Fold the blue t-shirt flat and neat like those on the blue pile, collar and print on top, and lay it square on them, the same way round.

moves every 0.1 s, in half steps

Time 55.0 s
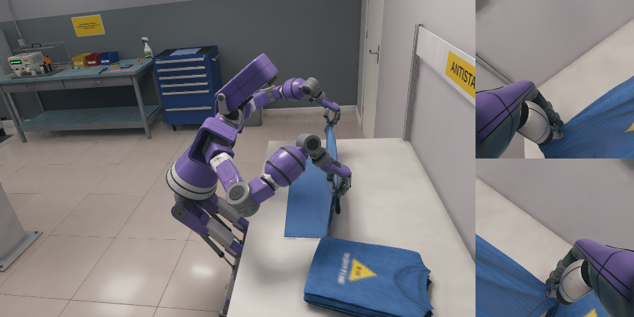C527 R571682521499600500598501483000t516536625i521551626m506550625r487547621e485667497 L597682671500600500401500517000t515463625i521449626m505449626r488453622e523654728

R526548494 L528548495
R528552494 L528552495
R530552495 L528554495
R532550494 L530550495
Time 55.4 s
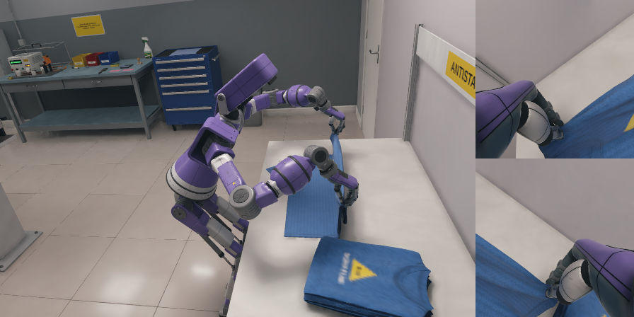C527 R577694519499600500598501483000t516536625i521551626m506550625r487547621e487671499 L604694669499600500401499517000t515463625i521449626m505449626r488453622e526658726

R532548494 L533548496
R536546494 L536546494
R540542493501500497500 L540542493
R542540492 L542540492e523510476
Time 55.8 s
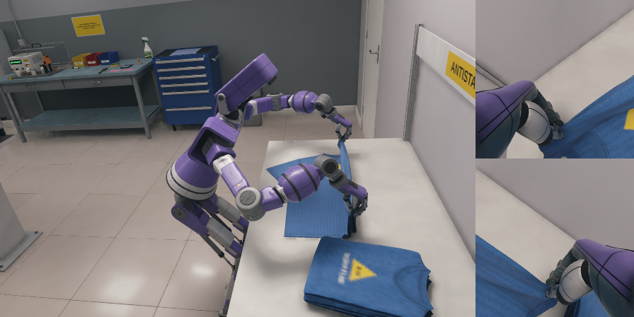C527 R585704518500600500598500482000t516536625i521551626m506550625r487547621e491675502 L612704668499600500402499517000t515463625i521449626m505449626r488453622e530662721

R541536490 L542536492
R542534492 L544534491
R542534492 L543536494500502500500
R542534492 L541534495
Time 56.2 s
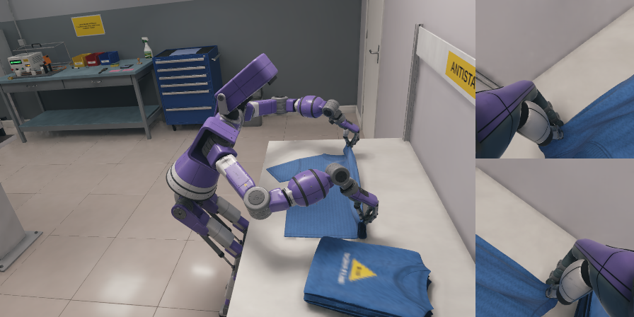C527 R595712516500600500598500482000t516536625i521551626m506550625r487547621e498678507 L622712666499600500402499518000t515463625i521449626m505449626r488453622e536665715

R540534493 L540532493
R536530492 L538530494
R536528492 L535530495
R534526493 L532528494
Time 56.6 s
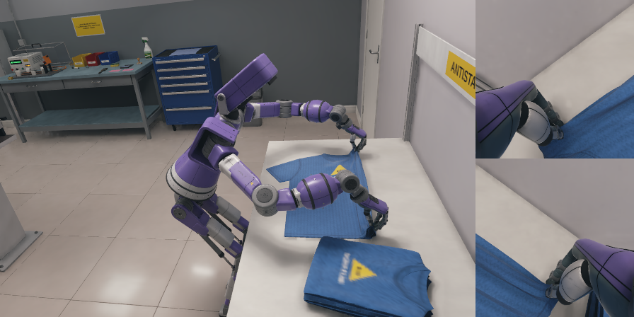C527 R603718515500600500598500483000t516536625i521551626m506550625r487547621e504680512 L630719665499600500402499518000t515463625i521449626m505449626r488453622e540668707

R530524495 L532524494
R528524495 L530522495
R526522494 L526520496
R524518495 L525518497
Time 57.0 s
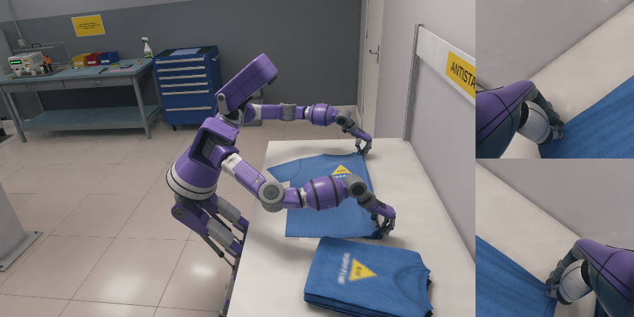C527 R609724514500600500598500482000t516536625i521551626m506550625r487547621e510680517 L636724664499600500402499518000t515464625i521449626m505449626r488453622e544670700

R522514496 L522516496
R518514497 L518512497
R514512499 L514510499
R507506497
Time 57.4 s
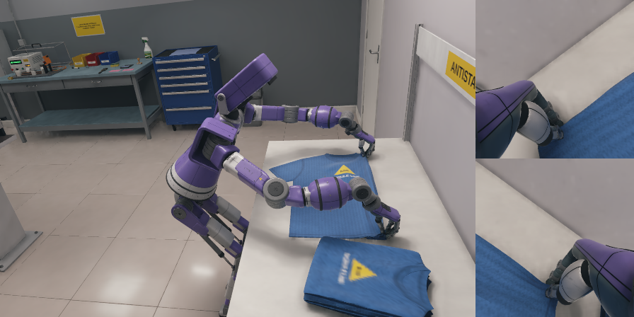C527 R613726513500600500598500482000t516536625i521551626m506550625r487547621e514679521 L640726663499600500402499518000t515463625i521449626m505449626r488453622e547671694

hold
L500502500
R500502500
hold
hold
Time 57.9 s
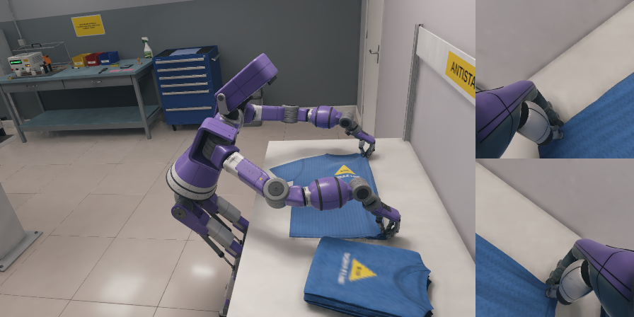C527 R613726513500600500598500482000t516536625i521551626m506550625r487547621e515679521 L640726663499600500402499518000t515463625i521449626m505449626r488453622e547671694

hold
R502504499t506544475 L503502501t506456475
R506506498t504536482i498480490m499493495r500504501 L504504500501498497500t505464482i498519490m500509494r499496500
R507504497t501512495i499503500m498507499r499512501 L508504499t502488495i499500498m499495498r499486501
R506502498t500490500i500517500m498514500r499522500 L508502499500500500500t500511500i500483501m499486500r499475502
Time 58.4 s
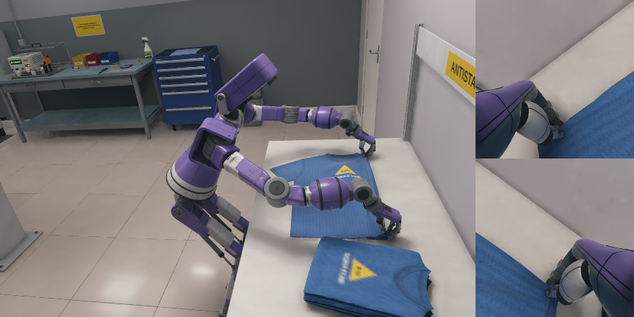C527 R614727513500600500598500482001t515537624i520553626m505553625r487552622e516679522 L641727663500600501401500517001t515462624i521447626m505446626r487448622e547672693

R508500499t500484500i500519500m498518500r500517500 L508500499t500516500i500481499m499483499r500483500
R510500498t499481500i500518498m499516500r501510499 L508500499t500519501i500482499m499485500r501492498
R511500500t499490500i500508499m500508500r501505500 L509500496t500510500i500492499m500492500r501497498
R508500499t500498500i500501499e510488505 L509500496t500502500i500499500m500498500
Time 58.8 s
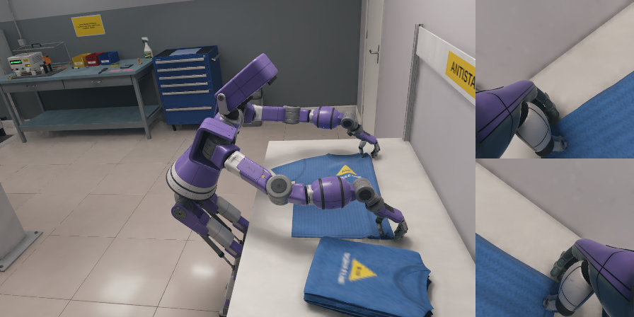C527 R616727512500600500598500482037t515521624i521573625m504572625r487570622e518678524 L643727663500600500402500517037t515479624i521427625m504428625r487430621e548671690

R508498499i500498501r500502500e511482500 L508498499r500498500
R508496499m500499500e511480500 L508498499
R508498499501500502500t500501500e512476504 L508498499t500499500
R510494498e511474506 L509494496
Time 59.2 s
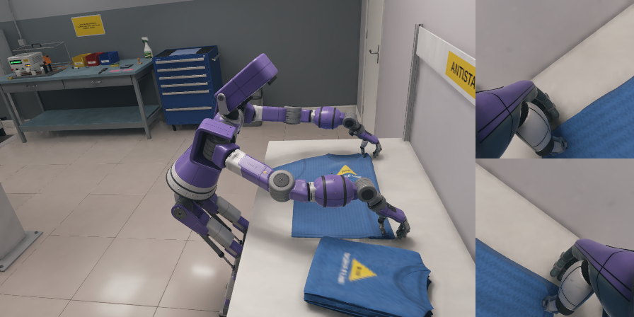C527 R618727512500600500598500482035t515521624i521571626m504572625r488572622e520673525 L644727662500600500402500518035t515478624i521429625m504428625r487428621e549671687

R509488496e510476505 L508490499
R506482498e506478498 L506482498
R500472500 L500474500
R494462502 L494462502
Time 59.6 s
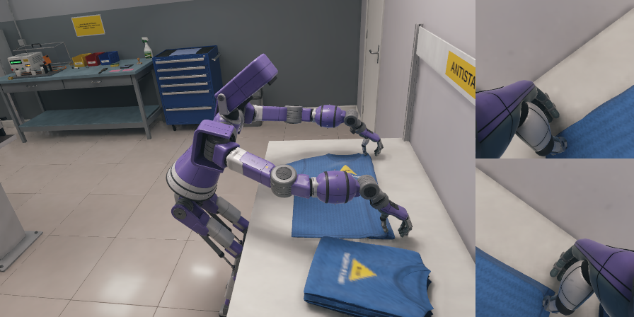C527 R619723512499600500598501483035t515522624i521571626m504571625r488572622e521668524 L646723662500600500402500518035t515478624i521429625m504428625r487428621e550669686

R482454503 L483454505e490482540
R472456505 L472456505e486480551
R478474504500500500500 L478474504
R492492501
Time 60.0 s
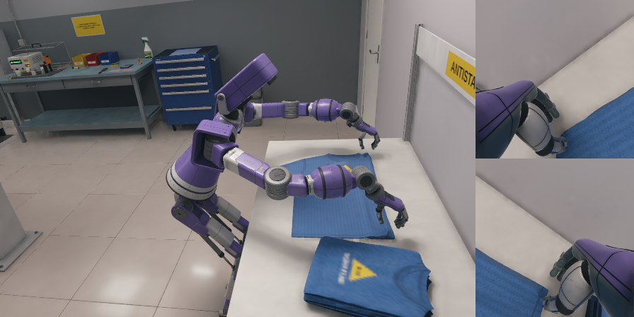C527 R614714513500600500598500482035t515522624i521571626m504571625r488572622e516666517 L641714663501600501402501517035t515478624i521429625m504428625r487428621e548665695

hold
L502500499
hold
hold
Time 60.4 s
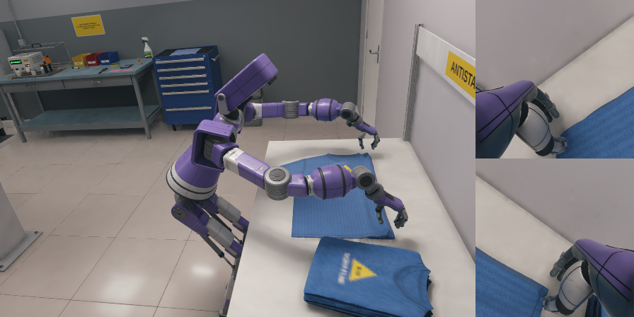C527 R614714513500600500598500482035t515522624i521571626m504571625r488572622e516666517 L641714663500600500402500517035t515478624i521429625m504428625r487428621e548665695

R484496504 L484496502
R466492507 L464492506
R449490507 L448490510
R440490511 L438488511
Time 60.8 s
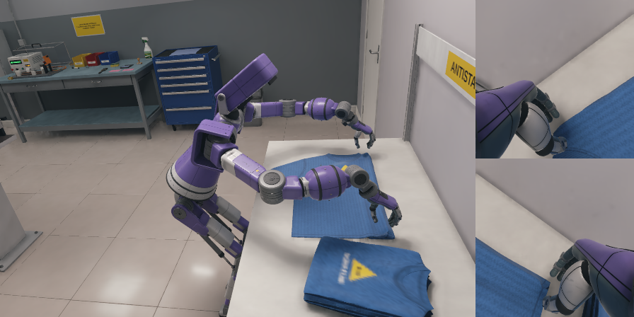C527 R608713514500600500598500482035t515522624i521571626m504571625r488572622e509666511 L634713664501600501402501517035t515478624i521429625m504428625r487428621e544666703

R432490514 L428488513
R422490515 L420488516
R416488516 L414490516
R412492517 L410492516e445484562
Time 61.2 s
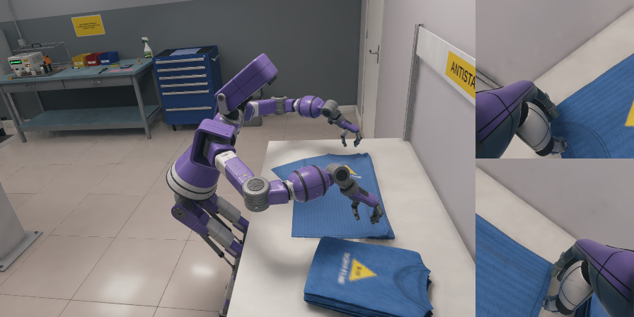C527 R591710517500600500598500482035t515522624i521571626m504571625r488572622e495665501 L618710667501600501402501517035t515478624i521429625m504428625r487428621e533665717

R412494517 L408496517
R413498515 L410498518
R416504516 L414504516
R422510515 L420508514
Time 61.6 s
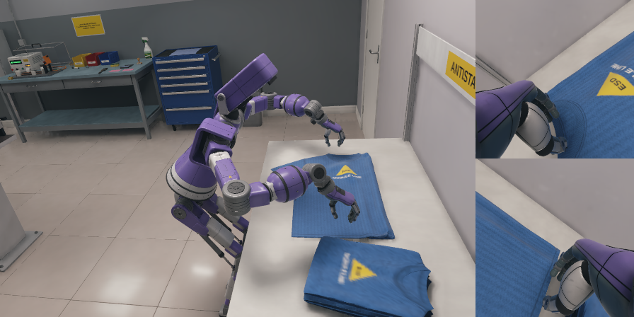C527 R572710521500600500598500482035t515522624i521571626m504571625r488572622e479662495 L598710671501600501402501517035t515478624i521429625m504428625r487428621e520662729

R430514513 L428514513
R438518511 L436518512499500503500
R446524510500500500500 L443524509
R456528509 L456528509
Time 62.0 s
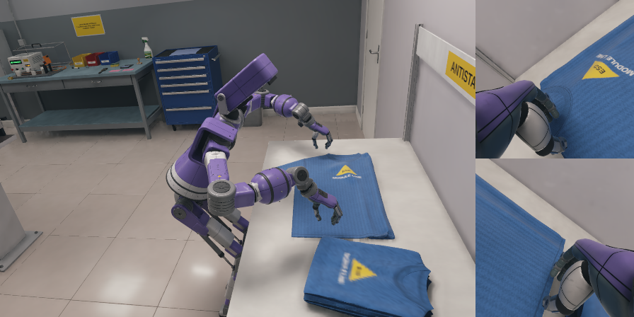C527 R558714523500600500598499482035t515522624i521571626m504571625r488572622e467659492 L583713673501600500401501517035t515478624i521429625m504428625r487428621e510659735

R466530507 L466530507
R475530503 L474532504
R484530502 L484530502
R490530502 L490530502
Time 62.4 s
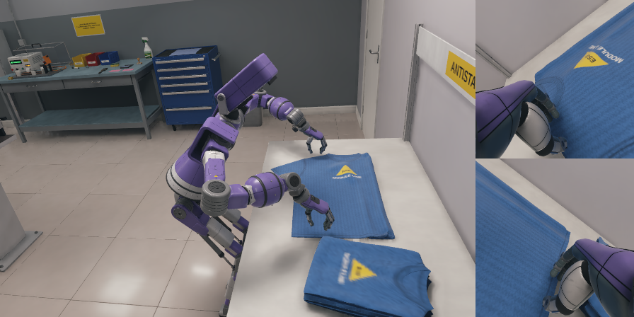C527 R552721524500600500598500482035t515522624i521571626m504571625r488572622e463659492 L577720674500600500402500517035t515478624i521429625m504428625r487428621e506659737

R496524501 L494524502
R498522501 L496522501
R498512501 L500512500
hold
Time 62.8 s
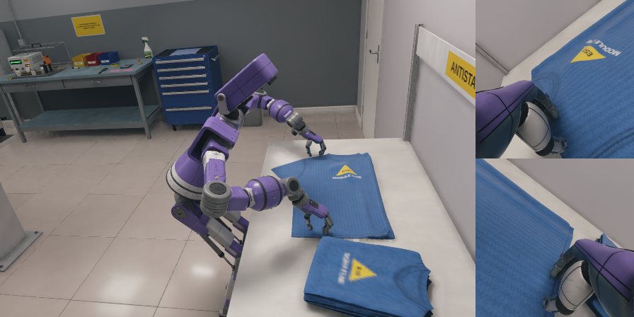C527 R552725525500600500598500482035t515522624i521571626m504571625r488572622e463660492 L576725675500600500402500517035t515478624i521429625m504428625r487428621e506660737

R500500500
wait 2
R500502500 L501504497
R502506499 L500506496
R502508499 L502506495
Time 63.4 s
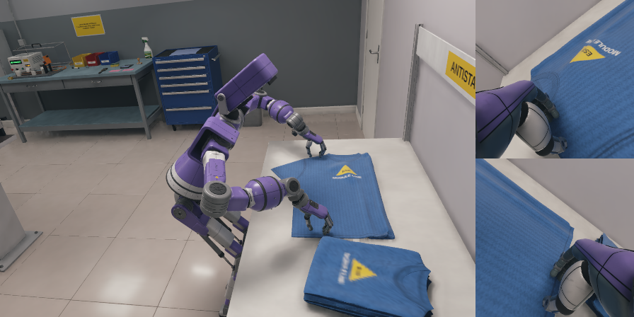C527 R552725524500600500598500482035t515522624i521571626m504571625r488572622e463660492 L576725674500600500402500517035t515478624i521429625m504428625r487428621e507660737

R502506499 L502506495
R500506500 L501508497
R500506500 L500506500
R500506500 L500506500
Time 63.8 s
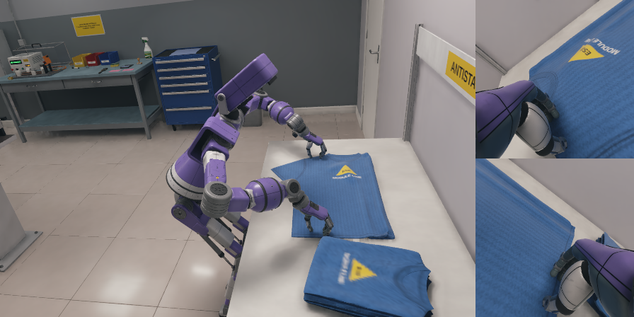C527 R552727524500600500598500482035t515522624i521571626m504571625r488572622e464661492 L577727673500600500402500517035t515478624i521429625m504428625r487428621e507661736

R500506500 L500506500
R500506500 L500506500
R500506500 L500506500
R500508500 L500508500
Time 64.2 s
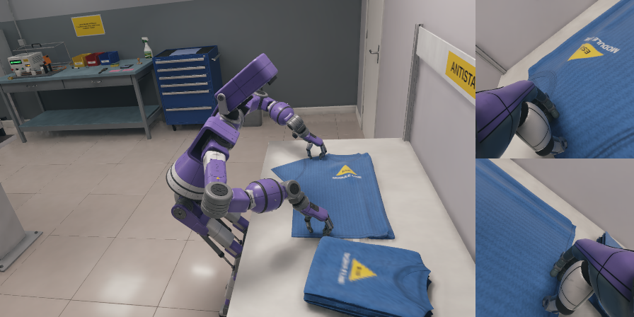C527 R552728524500600500598500482035t515522624i521571626m504571625r488572622e464661492 L577728673500600500402500517035t515478624i521429625m504428625r487428621e507662736

R500508500 L500508500
R500508500 L500508500
hold
Ri501501500m500500501
hold
Rm500501501 Lt499499500
Ri500502500 Li500499501m500500501
Rt500503500i500497499m500497500r500497500 Lt500497500i500501501m500502501r500502500
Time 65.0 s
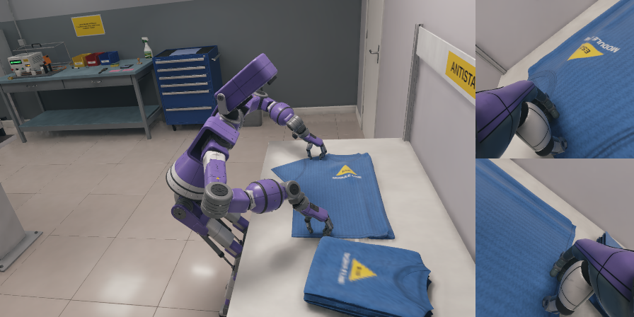C527 R552729524501600500598499482034t515522624i521571625m504571625r488572622e464661492 L577729673501600500402500517034t515478624i521429625m504429625r487428621e508662736

Rt500505500i500495500m500495500r500495500 Lt500495500i500504500m500505500r500505500
Ri500496500m500495500r500495500 Lt500495500i500506500m500505500
Rt500504500i500496500m500495500r500495500 Lt500495500i500506500m500505500r500505500
Rt500504500i500496500m500495500r500495500 L498506501t500495500i500505500m500505500r500505500
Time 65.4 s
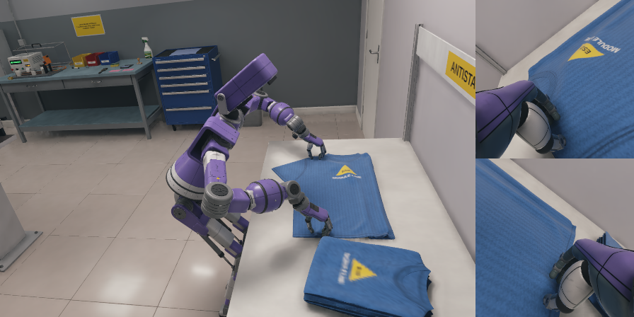C527 R552729524501600500598499482026t515525624i521566625m504565625r488566622e464662492 L577728673501600500402501517024t515473625i521434626m504434625r487434621e508662736

Rt500504500i500496500m500495500r500495500 Lt500495500i500506500m500505500r500505500
Rt500504500i500496500m500495500r500495500 Lt500495500i500506500m500505500r500505500
R499506498t500505500i500496500m500495500r500495500 Lt500495500i500506500m500505500r500505500
Rt500505500i500496500m500495500r500495500 L498508501t500494500i500507500m500505500r500505500
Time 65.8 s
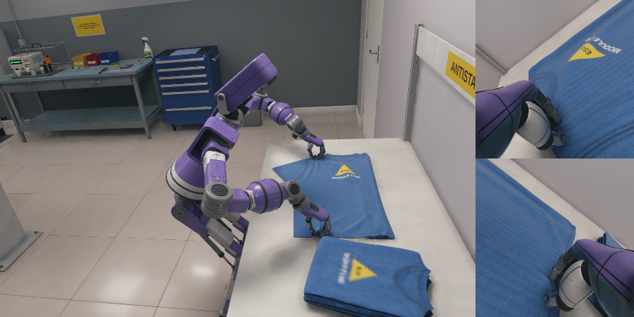C527 R552728524500600500598500482017t515528624i521561625m504559625r487560622e464661492 L577728673501600500402501517014t515469625i521440626m504440625r487440621e508662736

Rt500505500i500496500m500495500r500495500 Lt500494500i500507500m500505500r500505500
Rt500505500i500495500m500495500r500495500 L498508501t500493499i500508499m500506500r500505500
Rt500506500i500495500m500495500r500495500 L498508501t499493499i500508498m500506499r500505500
Rt500506500i500495500m500495500r500495500 Lt499493499i500502499m500506499r500505500
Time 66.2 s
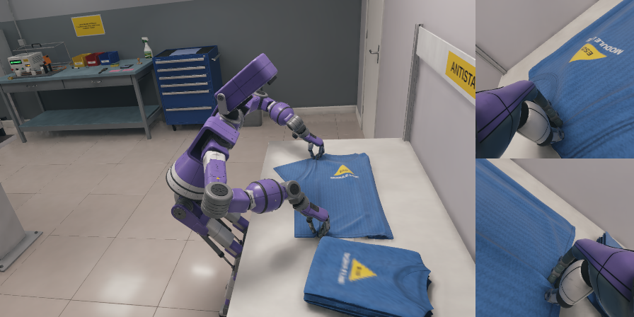C527 R552728524500600500598499482008t515532625i521556626m504553625r487553622e464661492 L577728673501600500402501517003t516464625i521447626m504446626r487447622e508662736

Rt500507500i500495500m500495500r500494500 Lt499498499m500506499r500505500
Rt500508500i500494500m500494500 Lt500497499i500502499m500501499r500505500
Rt499503499i500494499 Lt501480493i499512496m500505497
R498508501t500507498i500497499m500498499 Lt504465484i498520491m501509495
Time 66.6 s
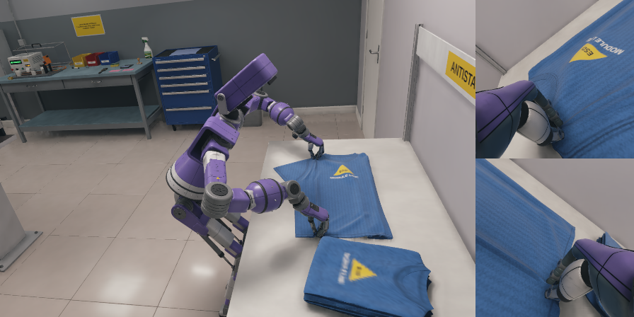C527 R552728524501600500598499482001t516535626i521553626m504549627r487548622e464661492 L577728673501600500402501517001t515463625i521448626m504447625r487453622e508662736

R498506501t501524491i499487495m501493496 Lt506455474i497526486m501514493
Rt504540481i498479490m501489493 Li497526486
Rt506549472i496473485m501485491
R500508500 L498506501
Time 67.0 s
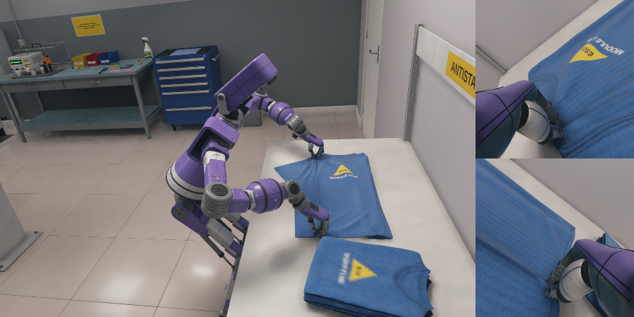C527 R552728524501600500598499482000t516536626i521552626m506550626r487547622e464661492 L577728673501600500402501517000t515461625i521448626m501448625r487453622e508662736

Ri497472485 Lt506455473i497528485m504513493
hold
Lm504514493
R497506499
Li497528485
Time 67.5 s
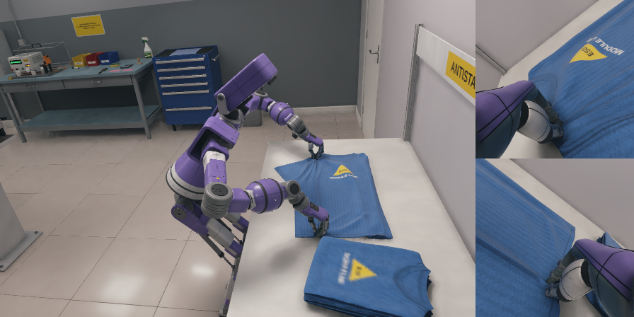C527 R552728525501600500598499482000t516537626i522552626m505550626r487547622e464661492 L577728673500600500402500518000t516461625i521448626m503449625r487453622e508662736

Lt506455473i497529485
hold
L500508500
Lm502514493
hold
Lt506454472m502514492
